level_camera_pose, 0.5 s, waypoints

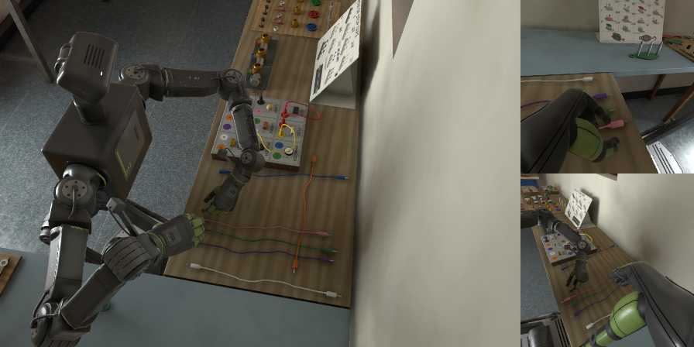R -187 869 464, -24 87 43, 87 -1 49, 96, tips 15 -12 123, 21 106 124, 4 106 125, -13 107 122, -28 104 102. L -154 1193 727, -67 74 8, 12 -1 99, 14, tips 15 -27 124, 15 -67 125, 6 -44 74, -10 -40 66, -21 -39 59. Base. Camera 1247, 2 81 59, 100 -2 0
R453717366476587543587499549096t500500500i500500500m500500500r500500500l500500500 L461798432433574508512499599014t500500500i500500500m500500500r500500500l500500500 B500500500

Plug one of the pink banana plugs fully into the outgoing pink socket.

L457803427430570509513500599014t500501500m500501500r500500499l501500500
